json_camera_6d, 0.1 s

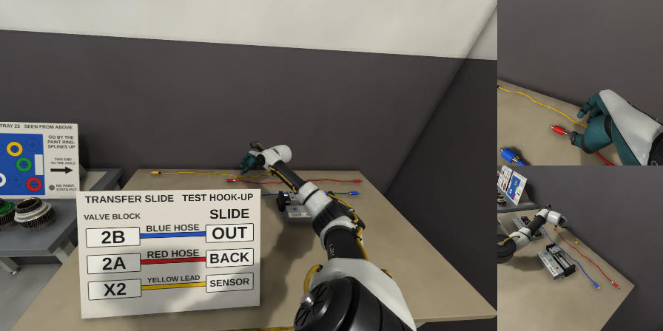R -28 14 861, -62 65 44, -13 -64 76, 16, tips 15 25 124, 15 68 125, 6 44 74, -10 41 66, -21 39 60. Base. Head -50 30. Camera 560, 5 -84 -54
{"arm": {"position": [-0.028, 0.014, 0.861], "rotation": [-0.773, -0.417, -0.477, -0.126, -0.637, 0.761], "gripper": 0.016, "thumb": [0.015, 0.025, 0.124], "index": [0.015, 0.068, 0.125], "middle": [0.006, 0.044, 0.074], "ring": [-0.010, 0.041, 0.066], "little": [-0.021, 0.039, 0.060]}, "base": [0.000, 0.000, 0.000], "head": [-0.865, 0.522]}

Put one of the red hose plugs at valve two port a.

{"arm": {"position": [-0.029, 0.022, 0.867], "rotation": [-0.697, -0.555, -0.454, -0.078, -0.571, 0.817], "gripper": 0.016, "thumb": [0.015, 0.025, 0.124], "index": [0.015, 0.069, 0.125], "middle": [0.006, 0.044, 0.075], "ring": [-0.010, 0.041, 0.066], "little": [-0.021, 0.039, 0.060]}, "base": [0.000, 0.000, 0.001], "head": [-0.864, 0.522]}
